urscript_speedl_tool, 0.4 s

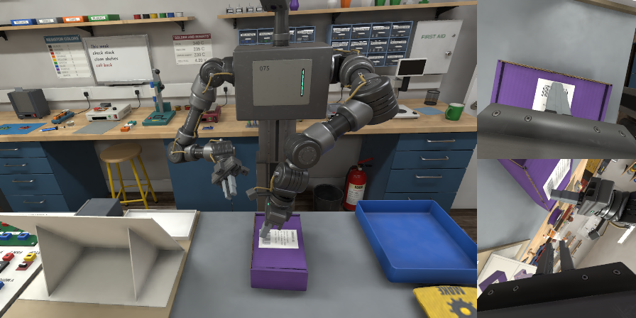R -49 498 704, 14 25 -96, 71 -70 -7, 13. L 47 579 609, -35 94 2, 11 2 99, 0. Base. Camera 673, -2 47 88, 100 5 0

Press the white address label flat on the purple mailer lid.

speedl(in_tool([0.000, 0.000, 0.000, 0.00, 0.00, 0.00]), a=5) # right
rq_move(225) # right
speedl(in_tool([0.001, -0.002, 0.010, 0.00, 0.00, 0.00]), a=5) # left
rq_move(255) # left
set_base([0.000, 0.000, 0.000])
